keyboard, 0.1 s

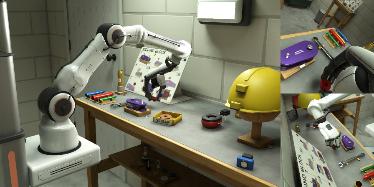R 73 476 1670, 0 100 0, -87 0 49, 22, tips 22 46 176, 33 89 178, 9 88 177, -14 60 80, -31 59 73. Base. Camera 533, 0 26 96, 100 1 0

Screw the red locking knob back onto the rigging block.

> a5 r15 s9 x15 thumb 0 2 -1
